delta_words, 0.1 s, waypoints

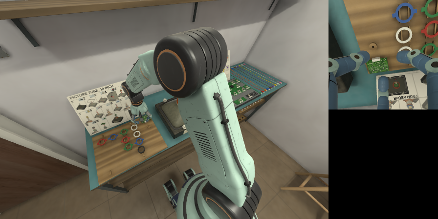R -140 570 391, 1 100 -1, -98 1 20, 47, tips 0 -32 146, 27 16 146, -27 16 146. Base. Camera 739, 0 77 63, 100 0 0

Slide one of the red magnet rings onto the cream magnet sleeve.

R left 77 down 45 near 42 ccw 3 close 1t500500500i500500500m500500500 B500500500
